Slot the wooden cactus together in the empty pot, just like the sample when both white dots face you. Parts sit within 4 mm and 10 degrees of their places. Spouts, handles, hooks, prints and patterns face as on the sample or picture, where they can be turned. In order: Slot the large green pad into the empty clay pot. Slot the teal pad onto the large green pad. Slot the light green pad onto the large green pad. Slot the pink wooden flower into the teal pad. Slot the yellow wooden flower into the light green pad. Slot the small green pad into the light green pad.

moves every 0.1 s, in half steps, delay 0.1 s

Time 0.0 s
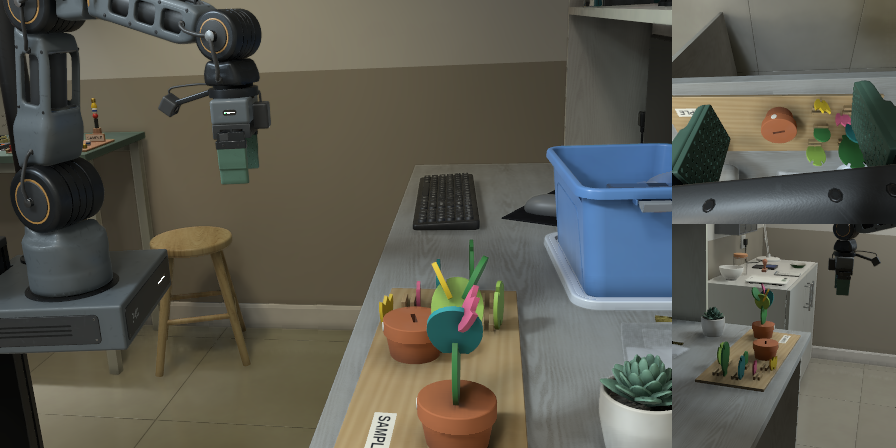C516 R462554512500600500503500600094e388489548

hold
B505500500
B516500500
B531500500
B545500500
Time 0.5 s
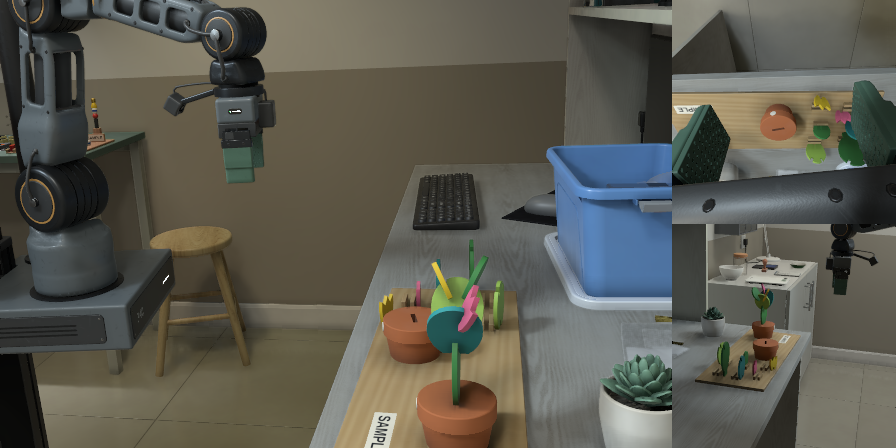C516 R468554512501600500503500600094e394489548

B554500500
B557500500
B555500500
B548500500
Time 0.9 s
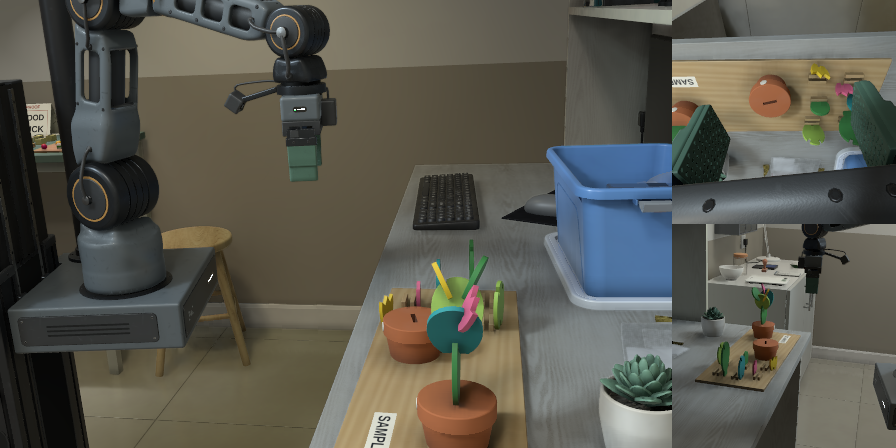C516 R495554511500600500503500600094e417489547

B536500500
B521500500
hold
hold
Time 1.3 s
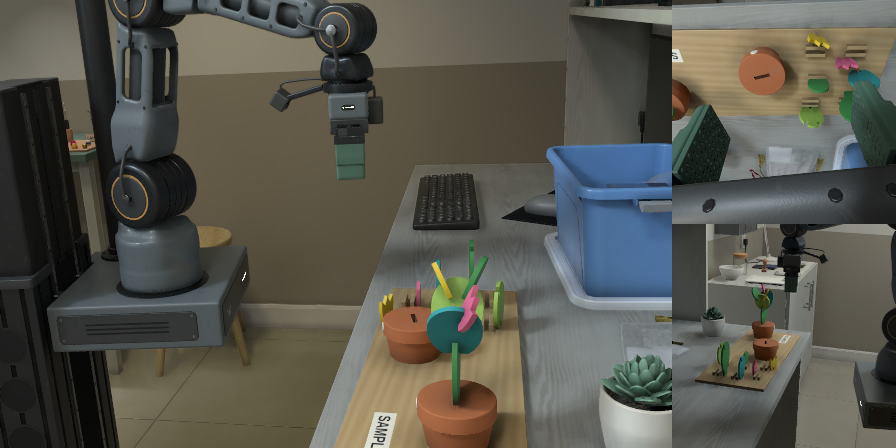C516 R502554511500600500503500600094e428489547

hold
hold
hold
hold
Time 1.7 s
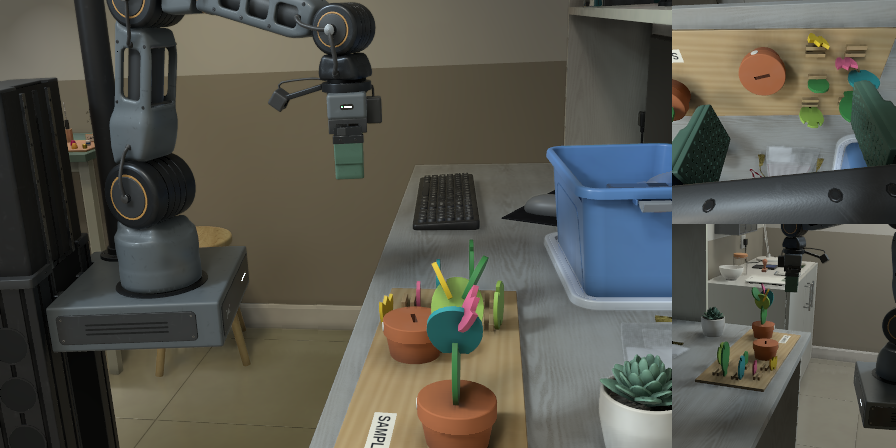C516 R502554511500600500503500600094e428489547

R522506513500492500500
R543512525500482500500
R558516535500468500500
R563516539500454500500
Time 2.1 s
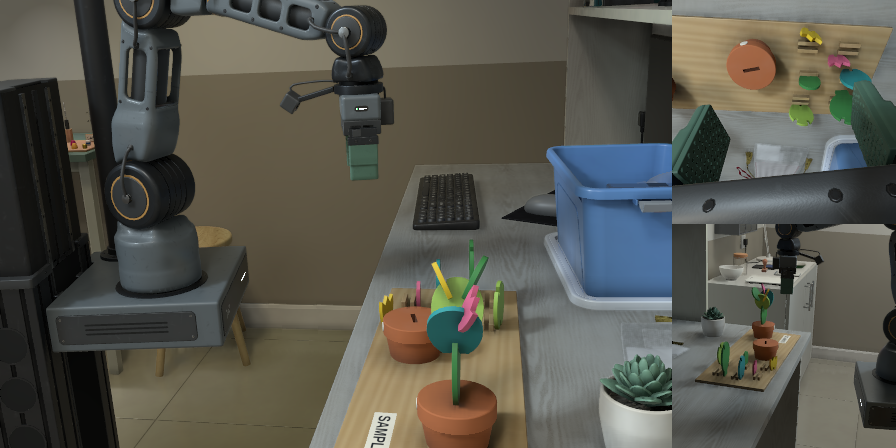C516 R510556515500600500490500600094e433490545

R566516540500448500500
R566518540500448500500
R566518540502448499500
R566516540502448499500
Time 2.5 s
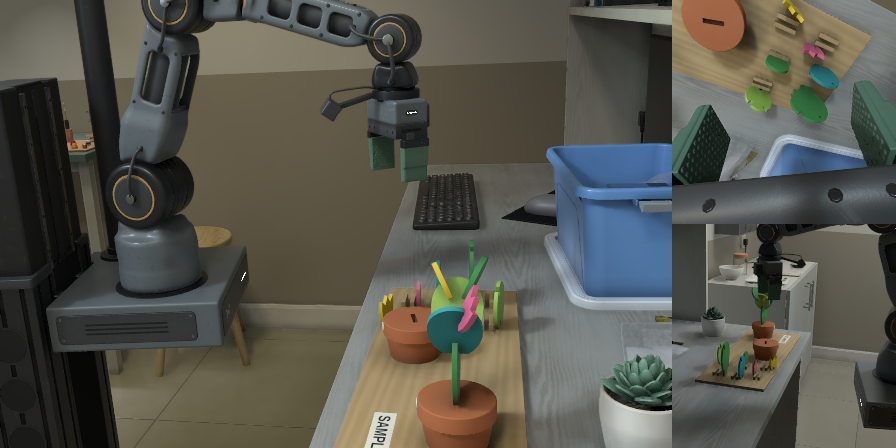C516 R525560524500600500449500586094e444493544

R565518538500448500500
R563520539499448498500
R563522539501448497500
R563524539502448499500
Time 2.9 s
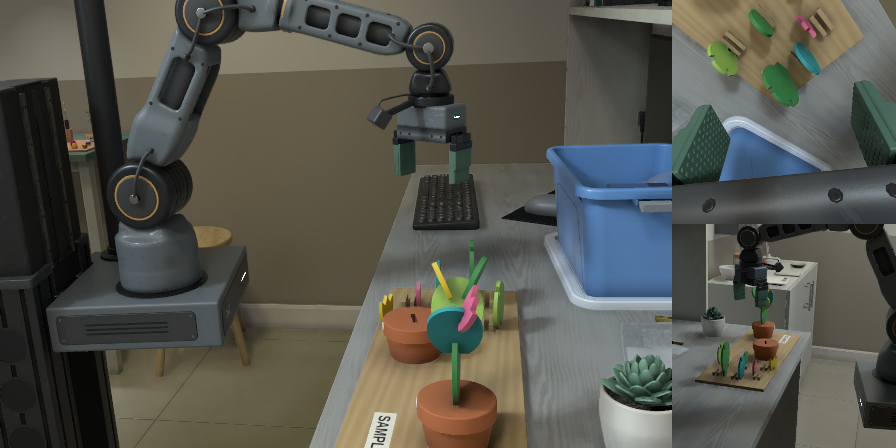C516 R539564533500600500420500560094e456498545

R561532536500448500500
R554542533500448500500
R541554527500448500500
R530564519502452499500
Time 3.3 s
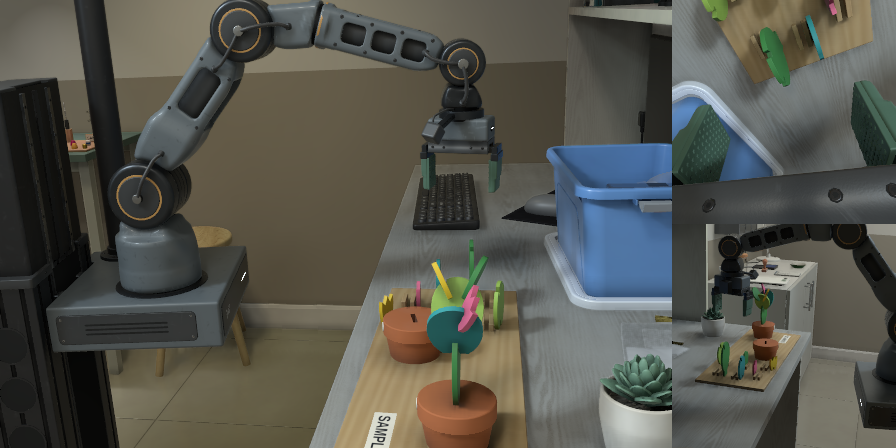C516 R550574539500600500403500526094e467505546

R518562510501468497500
R507548503499484498500
R502526499
hold
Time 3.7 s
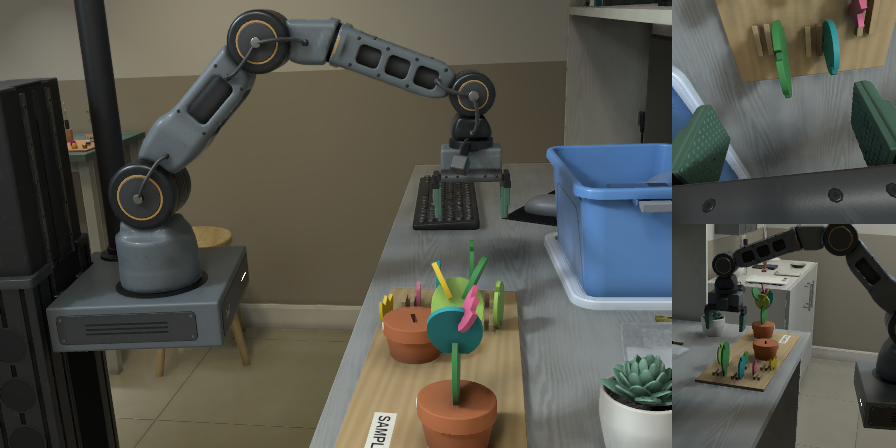C516 R551583540500600500401500515094e471509547

hold
hold
hold
R500514500500500500460
R500528500500500500460
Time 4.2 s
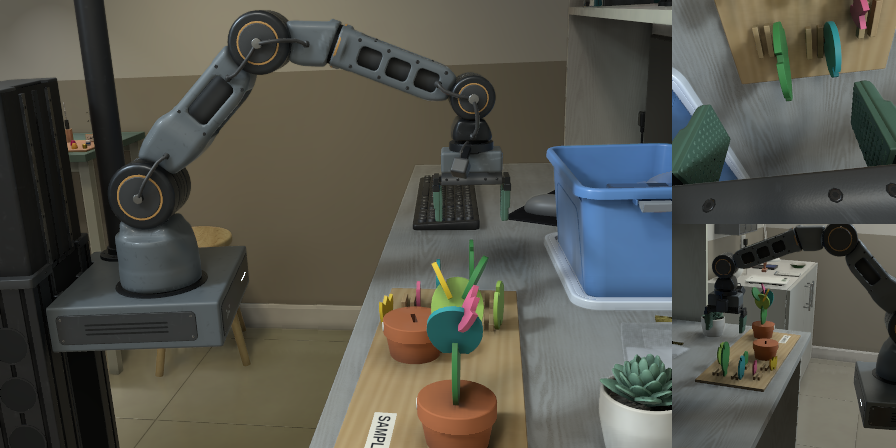C516 R551583540501600500401501515094e471509547

R500534500500500500460
R499534498
R497536499500500500460
R500538500500500500460
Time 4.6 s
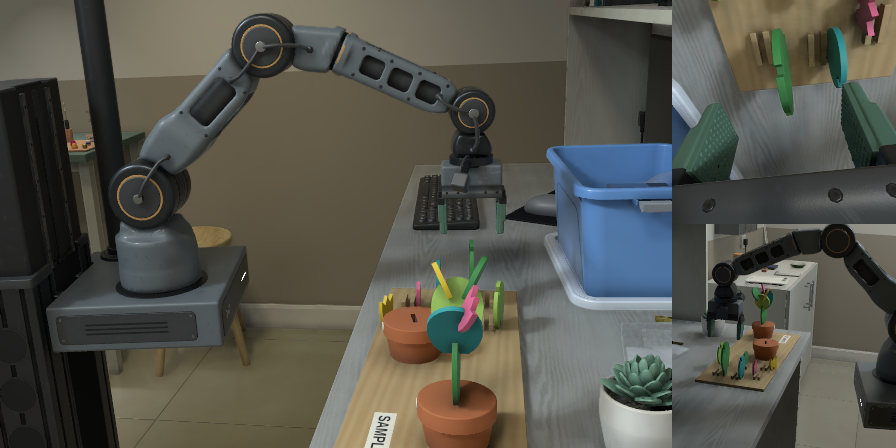C516 R551590540501600500401501515071e473511546

R500538500500500500466
R500540500
R500538500
R500532500
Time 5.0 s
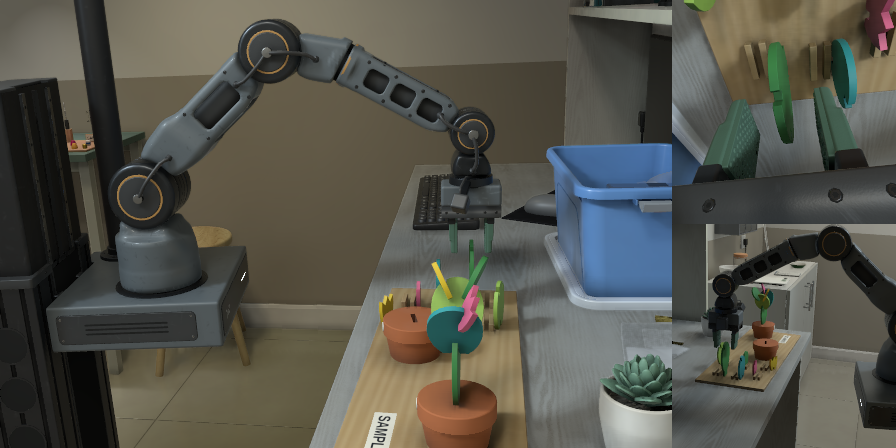C516 R551598540500600500401500515035e476513546

R500518500
hold
hold
R500498500500500500468
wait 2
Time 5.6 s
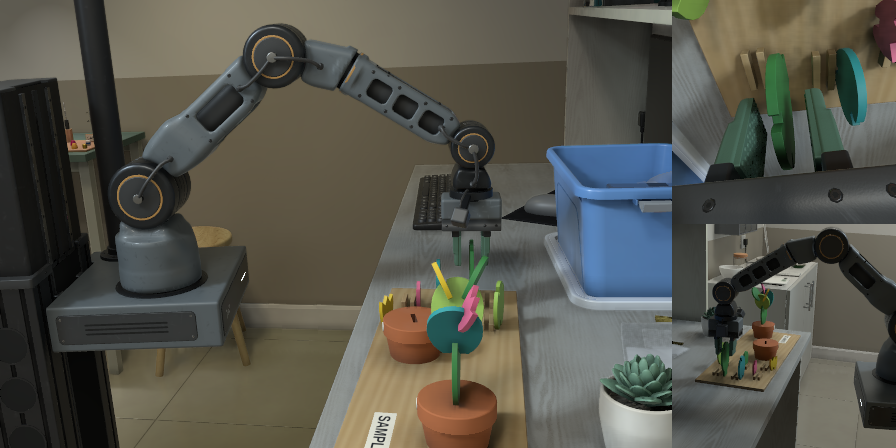C516 R551602540500600500401500515032e476514546

hold
hold
hold
hold
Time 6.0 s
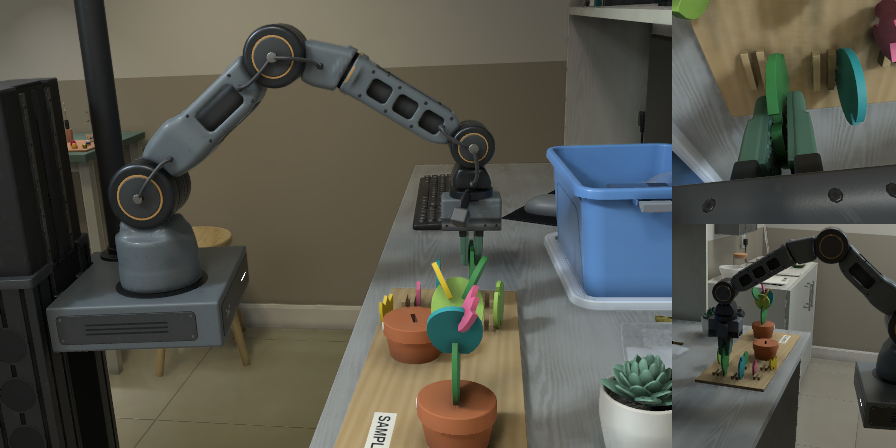C516 R551602540500600500401500515006e476514546

hold
R500488500
R500466500
R492448486500498500500
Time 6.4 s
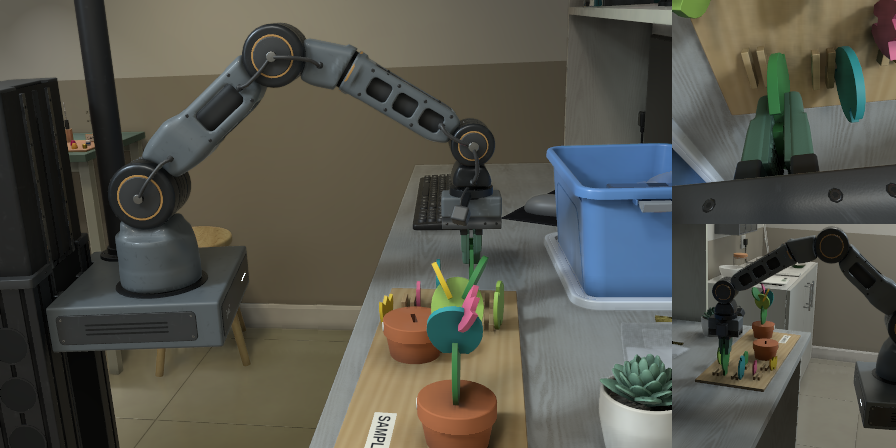C516 R551598540500600500401500515006e475513546

R477438465500496500500
R463438443500492500500
R454446427500490500500
R447458420501490502500
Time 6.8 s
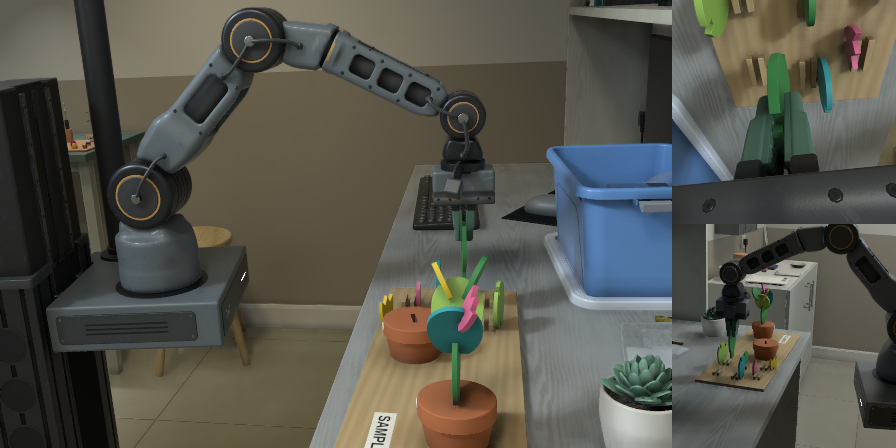C516 R544586529501600500400501510006e467506543

R444464414501490502500
R443470413500490500500
R443476413500490500500
R443486413498490501500
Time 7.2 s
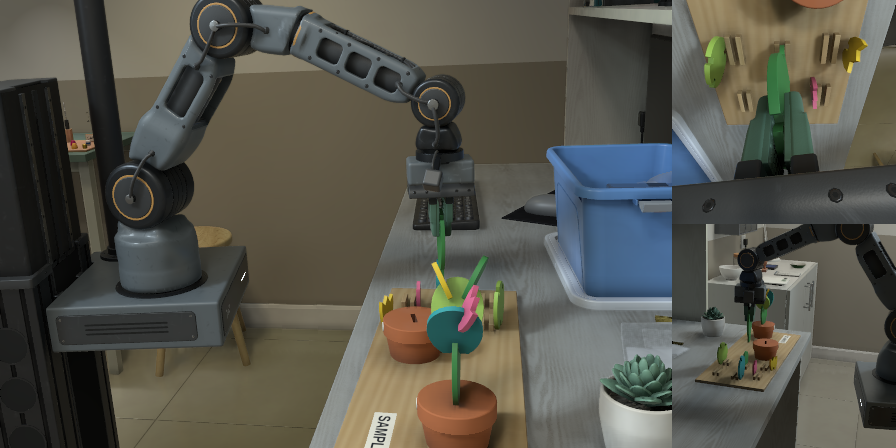C516 R531579509501600501400501501006e458500537

R446498413498490501500
R455510429498492501500
R471522455500494500500
R487522478
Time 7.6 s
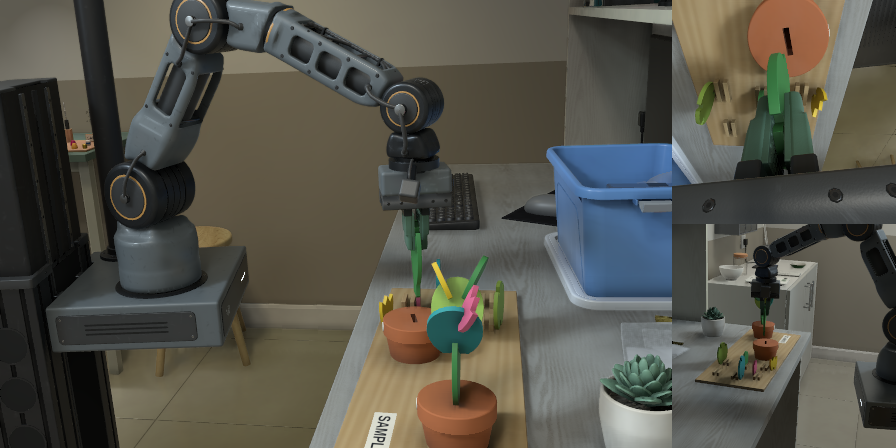C516 R523581496501600500400501496006e454499532

R496512493
hold
hold
hold
R500510500
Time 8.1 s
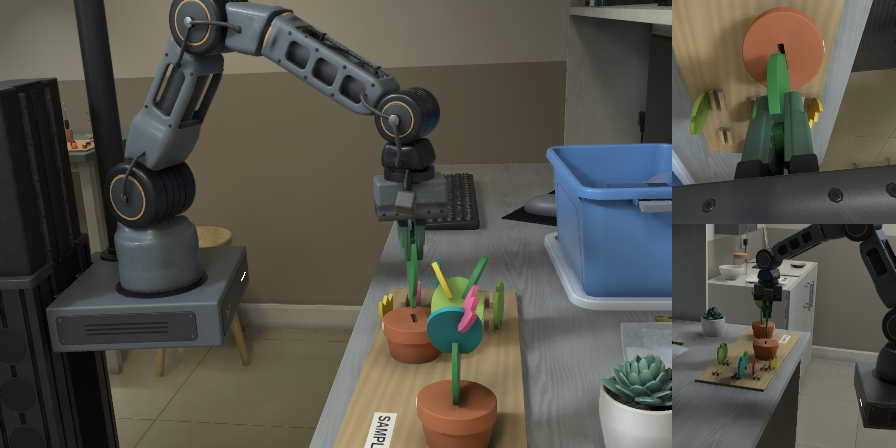C516 R522583495501600500400501496006e454500532

R500518500
R500520500
R500518500
R500516500
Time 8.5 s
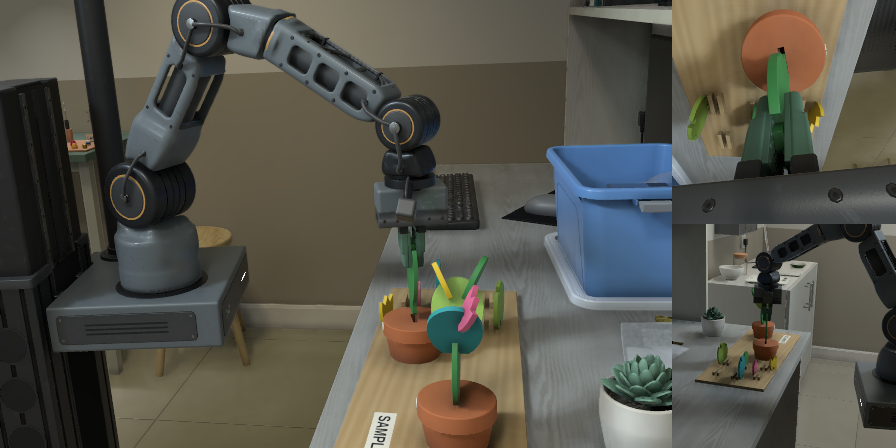C516 R522587495501600500400501496006e455500531

R500514500
R502508499
R503506501
hold
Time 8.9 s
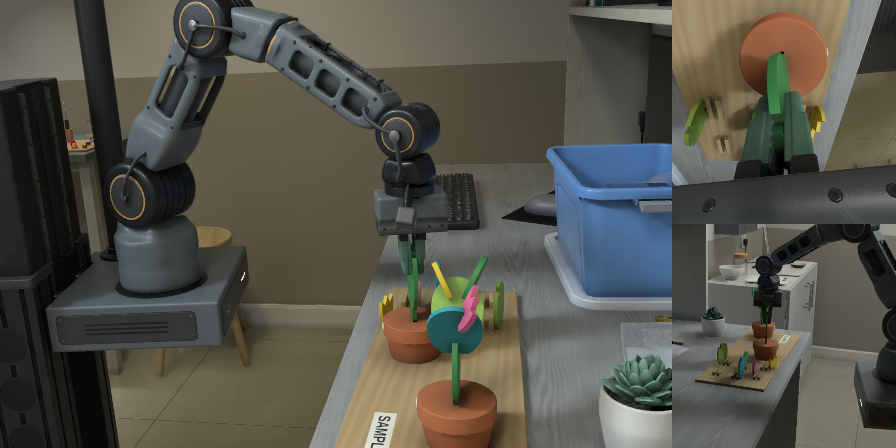C516 R522588495501600500400501496006e456501531

R504506500500500500500
R504506500
R504508500
R500506500
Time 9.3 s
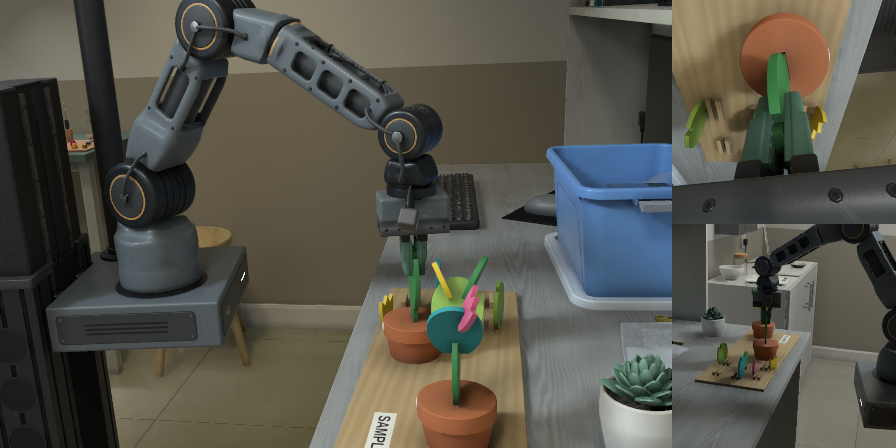C516 R523589495500600500400500496006e457501531

R498508501
hold
hold
hold
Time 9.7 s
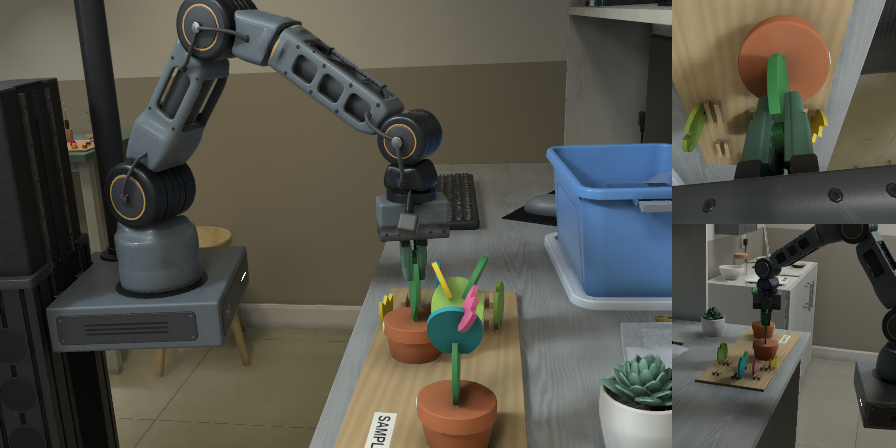C516 R523590495500600500400500496006e457501530

R500506500
R500512500
R500516500
R500514500
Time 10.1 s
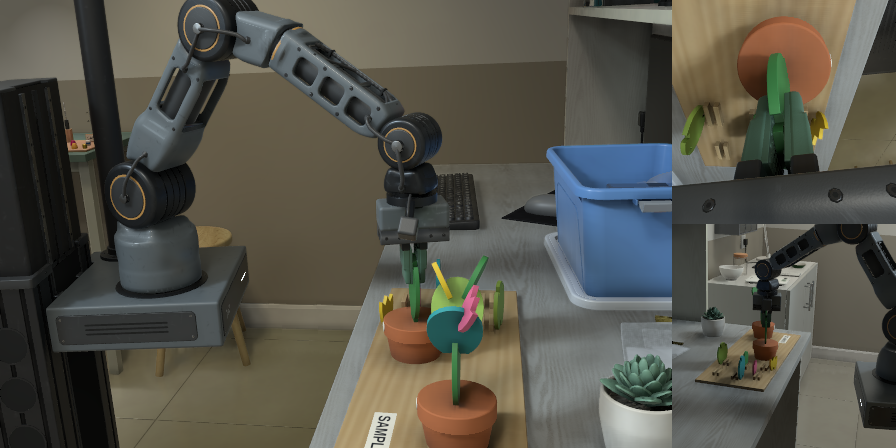C516 R523592495500600500400500496006e458502530

hold
R500502500
hold
hold
R500500500500500500510
R500500500500500500512
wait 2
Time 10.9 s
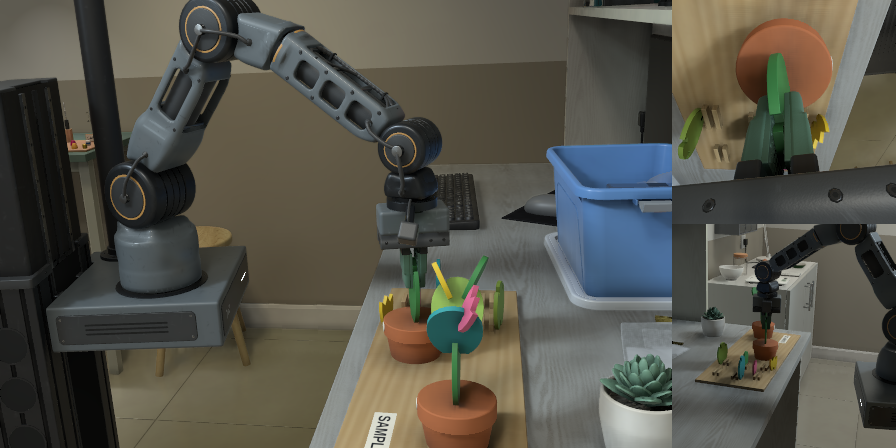C516 R523593495500600500400500496006e458502530

hold
hold
hold
R500496500500500500503
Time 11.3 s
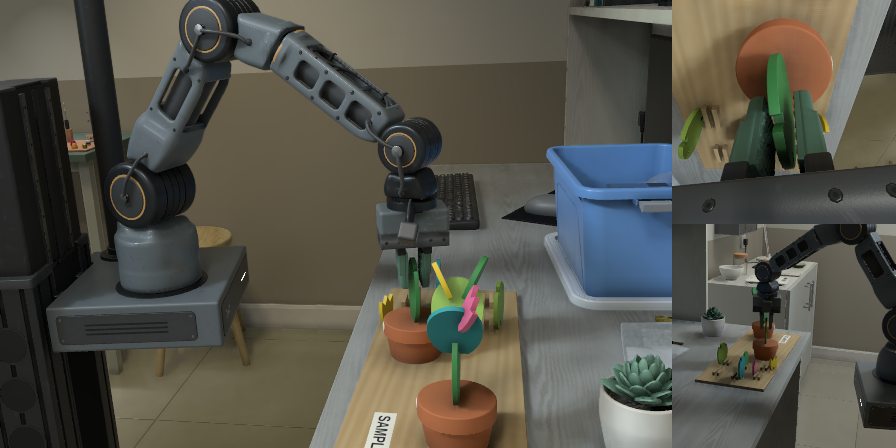C516 R523593495500600500400500496021e458502530

R500478500
R500456500500500500511
R499440503
R502438508
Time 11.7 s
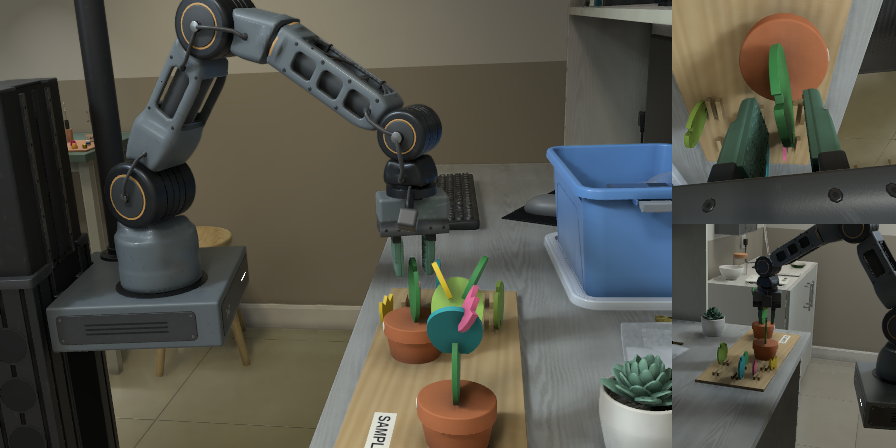C516 R523583496501600500400501496032e455500531

R510456532500504500500
R519478559500506500500
R525502581500508500500
R528518590500512500500
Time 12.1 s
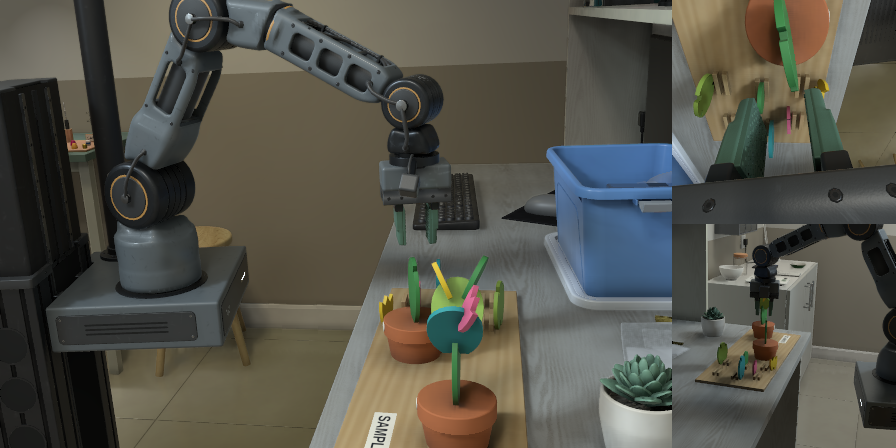C516 R527580509501600499400501501032e454498536

R530528594501512502500
R529534595501512502500
R529538592502512499500
R528540590502512499500
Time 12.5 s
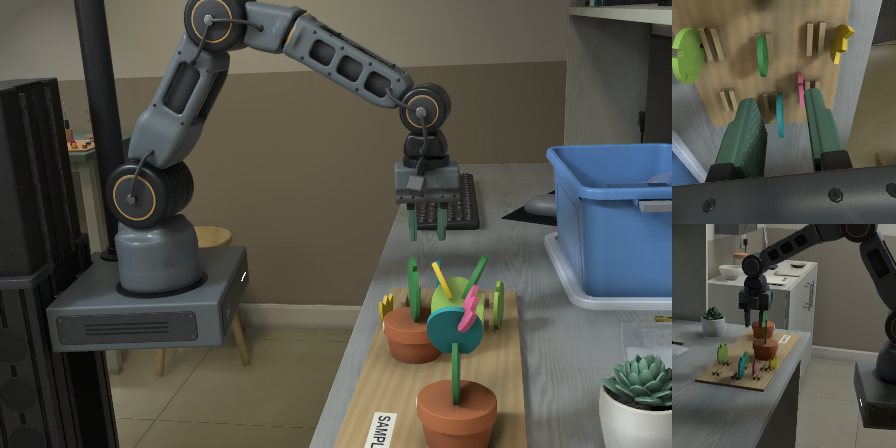C516 R532586526500600500400500509032e458500542

R527542584500512500500
R523544577500510500500
R518538557502506499500
R512530535502504499500
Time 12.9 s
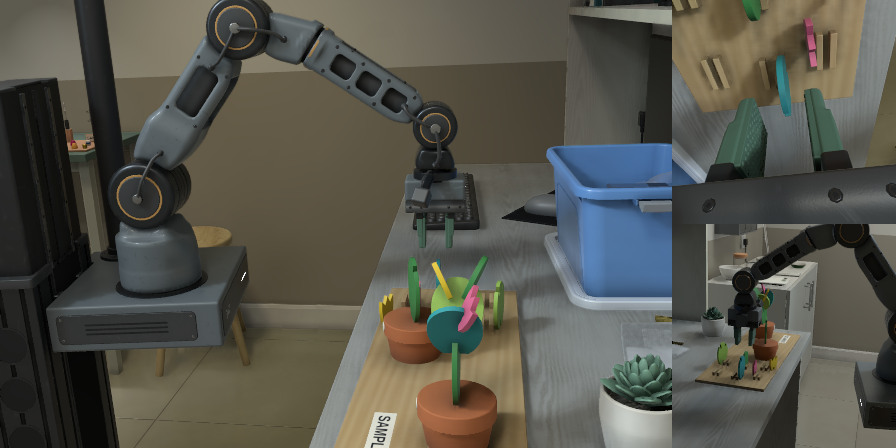C516 R537595542500600500401500516032e465503547

R505516516
R501506506
hold
hold
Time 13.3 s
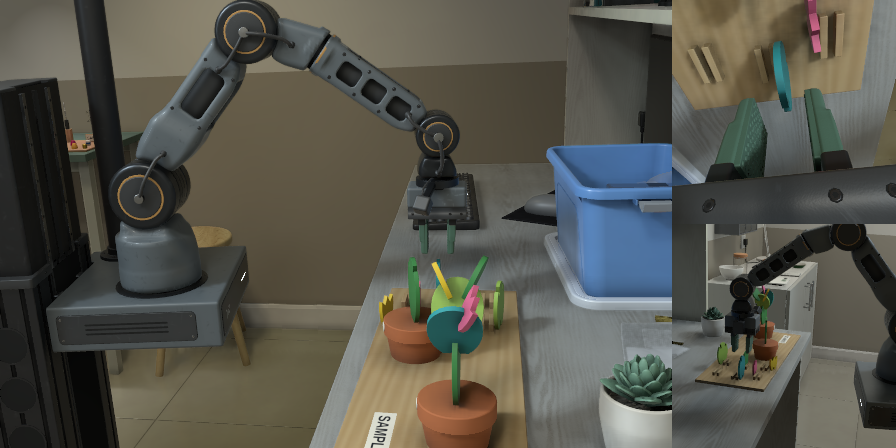C516 R538597544500600500401500517032e466504548

R500518500
R500538500500500500488
R500546500
R502540499500500500468
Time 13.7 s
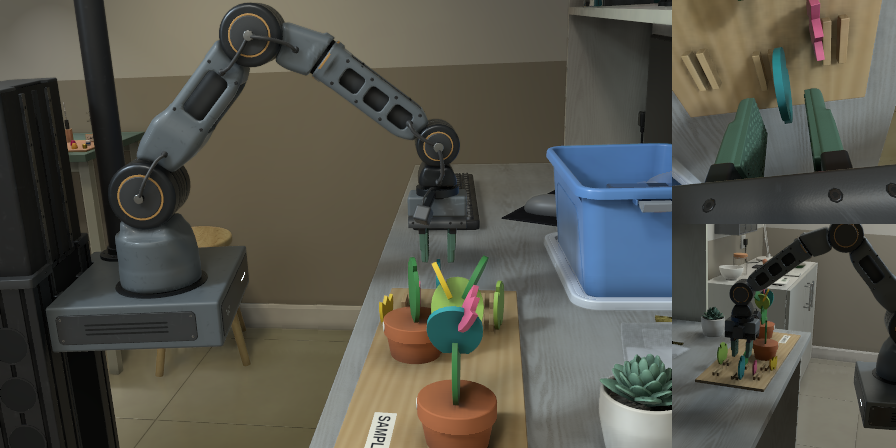C516 R538604544500600500401500517027e469506548

R499522498
hold
hold
R500500500
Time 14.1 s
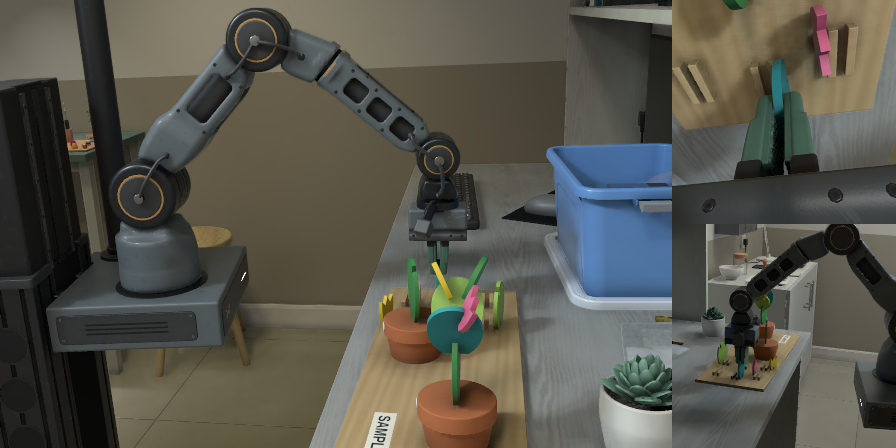C516 R538606544500600500401500517006e470508548

hold
R500496500
R500478500
R499454498500502500500
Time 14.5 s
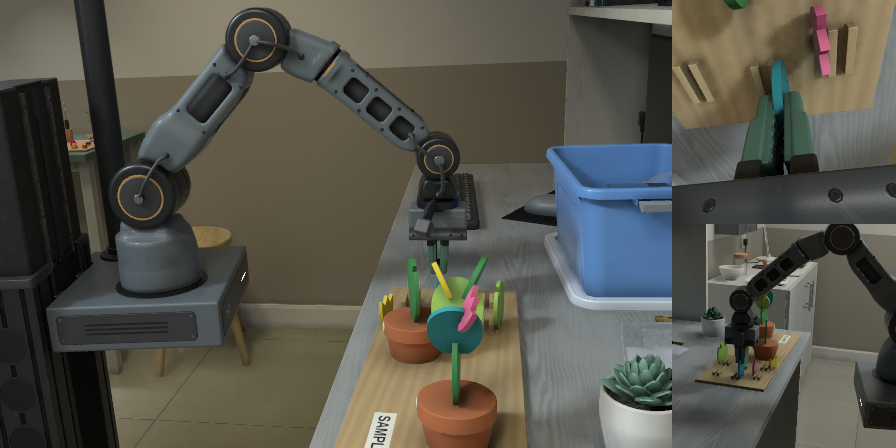C516 R538603544500600500401500517006e469507548

R497430490504512500500
R494418478510526501500
R491420461514538503500
R490428448516546504500
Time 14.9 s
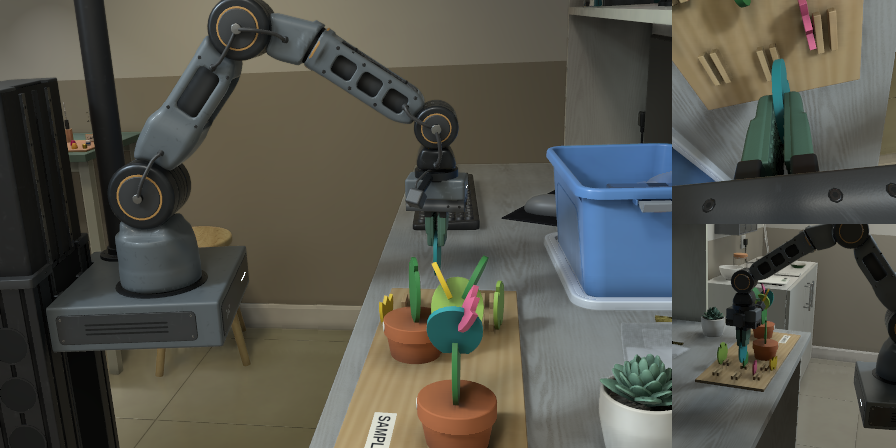C516 R537589540500600506406498534006e462502546

R488438437517548506500
R486444429517548509500
R484452426517548509500
R482458422515548510500
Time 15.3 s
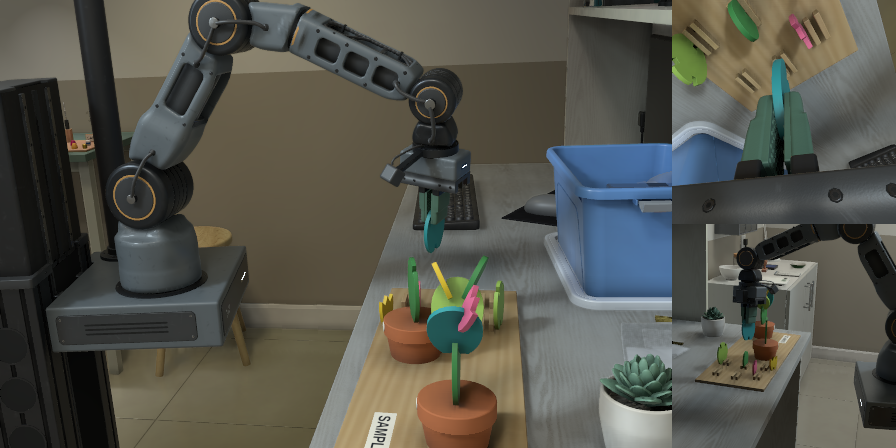C516 R533575523500598521427486567006e458500539

R481464421516546511500
R484468419517546513500
R483472417516546516500
R480476416517546518500
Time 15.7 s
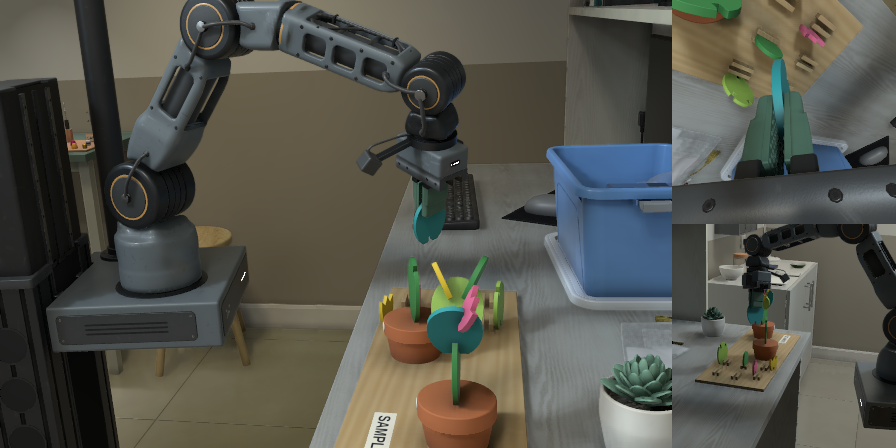C516 R529569506499594533456470585006e458502530

R479480415516544519500
R481486414516544519500
R481492414516540519500
R480502419513534518500
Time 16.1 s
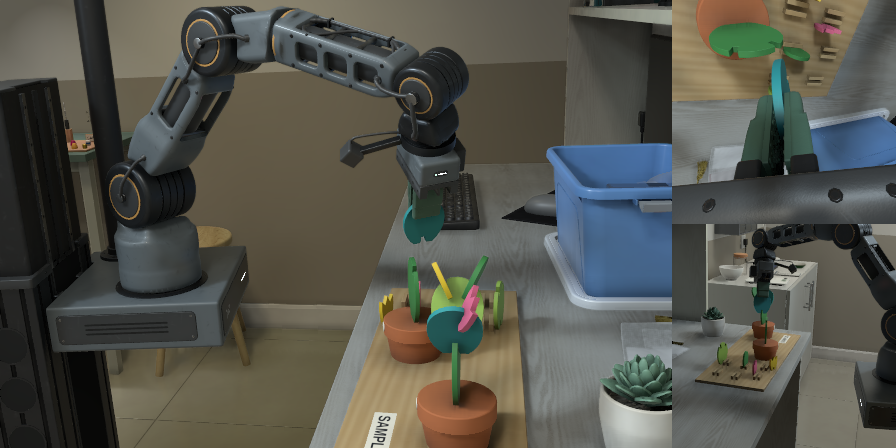C516 R526566490499590543484457589006e460509519

R484514442507522512500
R490522471503512505500
R495514491
R498506497
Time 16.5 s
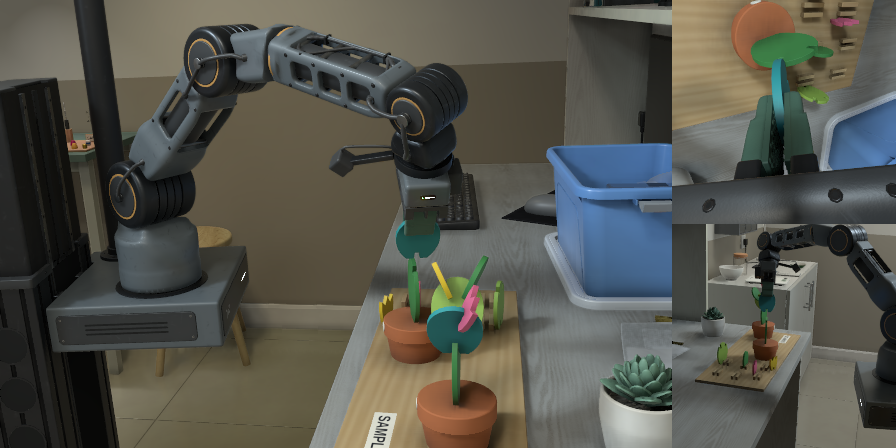C516 R523569481499588547497453588006e461513513

hold
hold
R499508505
R499516510501498497500
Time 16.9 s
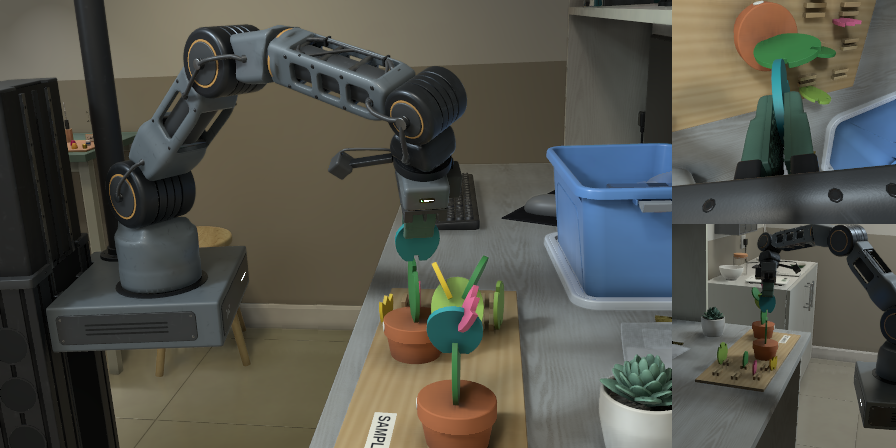C516 R523570482499588547497453588006e461513513

R500520512
R499518510
R500514507
R500512507
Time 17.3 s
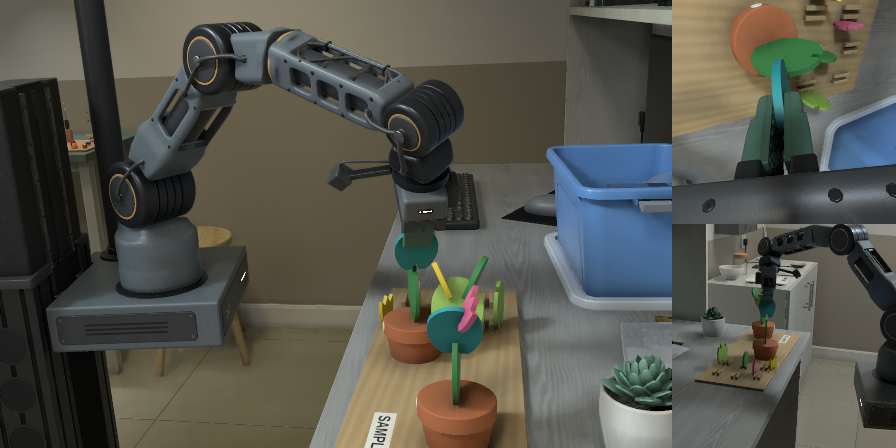C516 R523574484499588547495453588006e461512514

R500512507
R500512507
hold
hold
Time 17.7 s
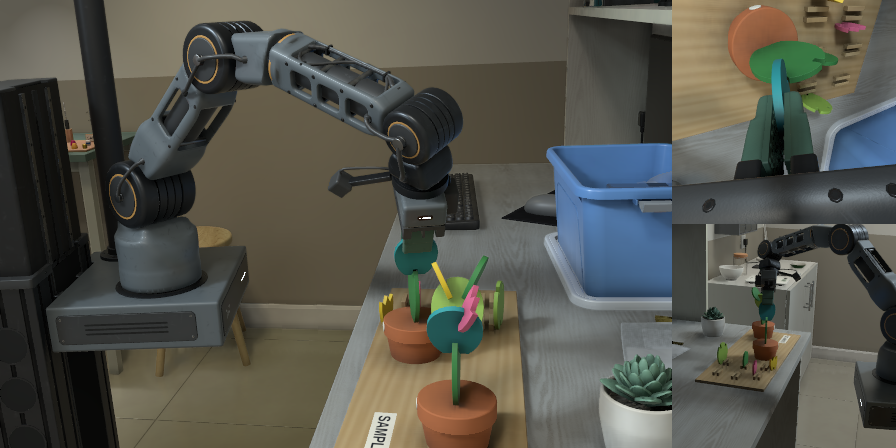C516 R523576485499588547495453588006e461512515

hold
R499504503498502501500
R500508504
R501510506
R500510504
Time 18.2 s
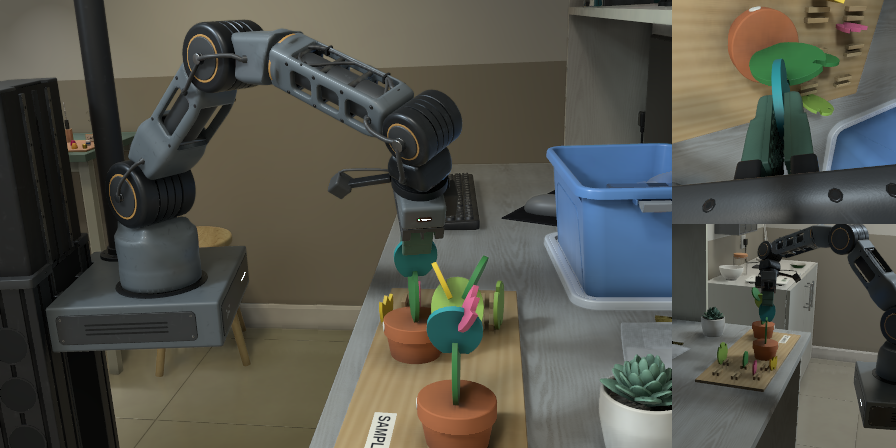C516 R523577486499589546496454589006e461512515

R500510504501500502500
R500508504
hold
hold
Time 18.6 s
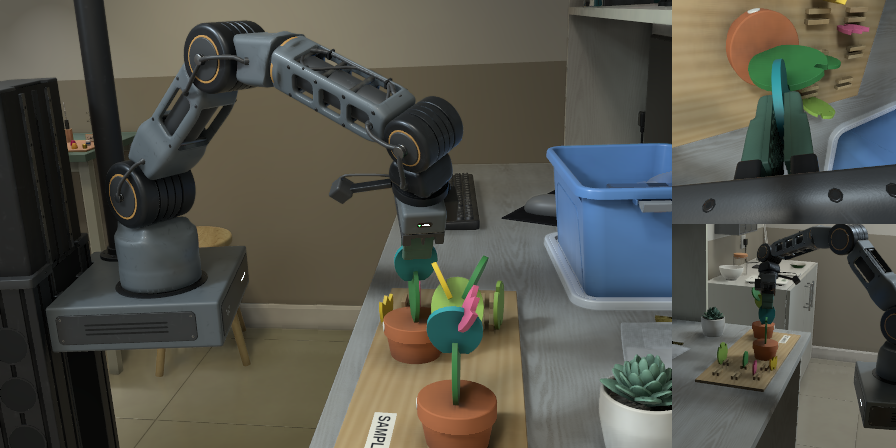C516 R523578486499589547497453588006e461512515

R500502500500500500510
R502500499500500500512
hold
hold
hold
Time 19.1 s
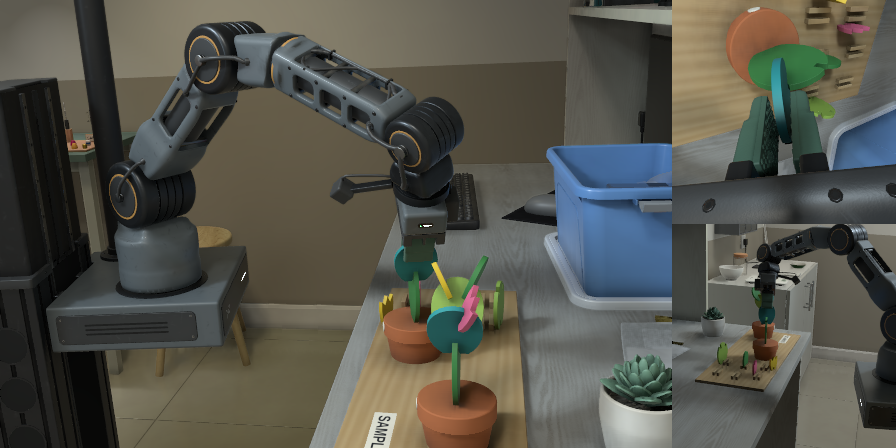C516 R523578486499588547497453588018e461512515

R499496498500500500503
R500478488
R502458480500498500511
R511446479497492495500
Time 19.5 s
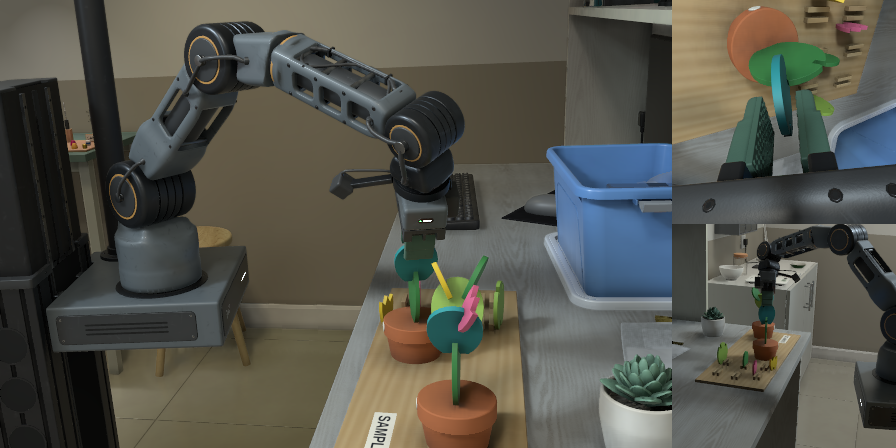C516 R523574484499588547496453588030e461513514

R524448490493484492500
R542466517487474487500
R554490540484464484500
R558510554481458483500
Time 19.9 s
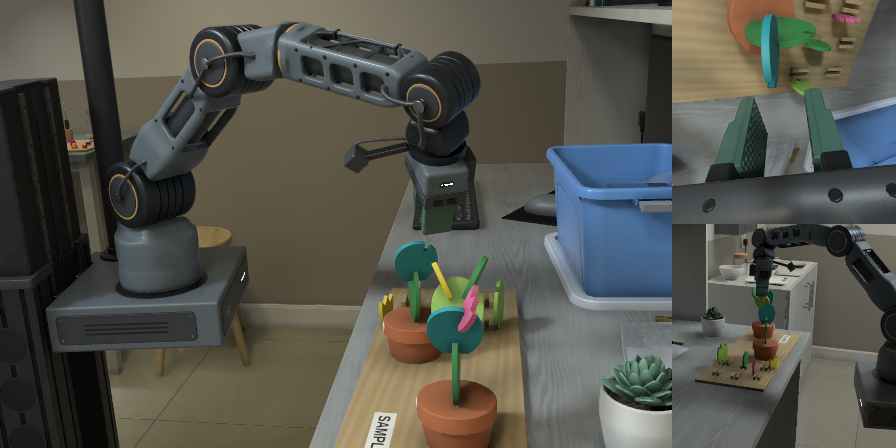C516 R533567488499593537472464589032e464513517

R558524558480456482500
R555532558481454483500
R553536557480454486500
R550542556481454488500
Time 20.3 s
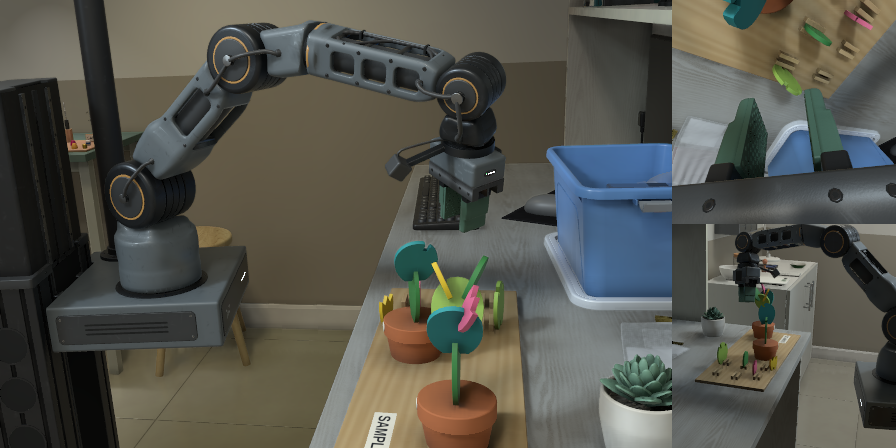C516 R545574500499597523440481578032e470514525

R547548556481454488500
R545552552480454491500
R542556547479454492500
R537564543480454493500
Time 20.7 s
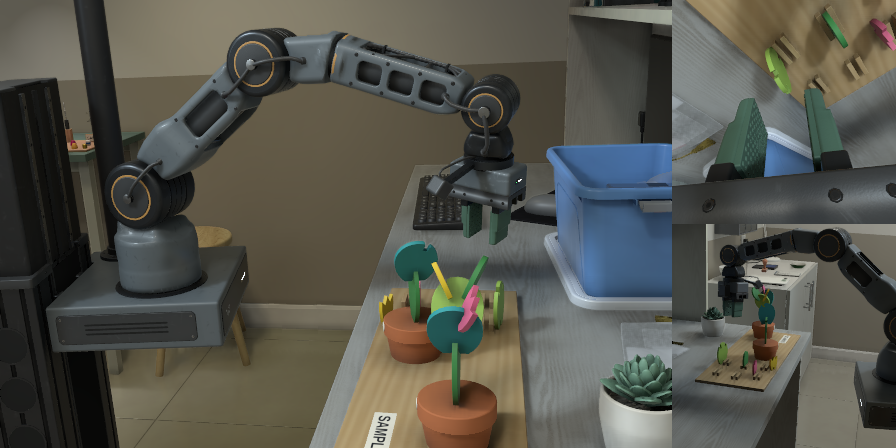C516 R554585511500600508416496555032e475516531

R530566535482458497500
R521558523487472498500
R512546512495486499500
R502526503
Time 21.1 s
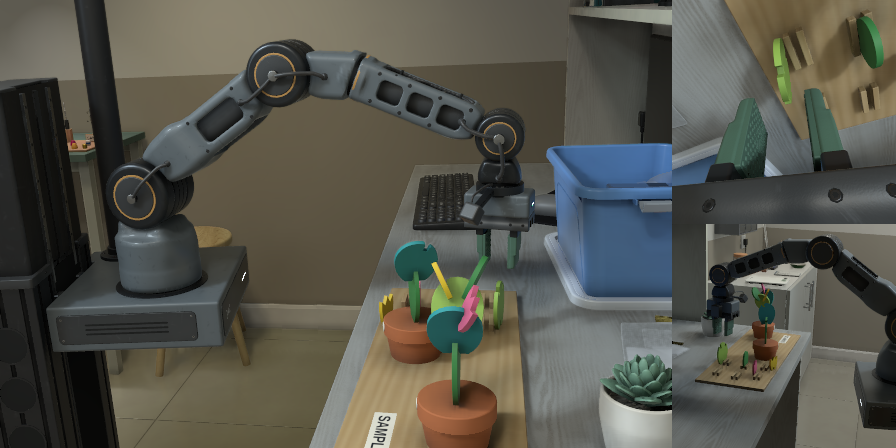C516 R558597515500600500408500538032e480521535

hold
R500500500500500500500
hold
R500502500
R500518500
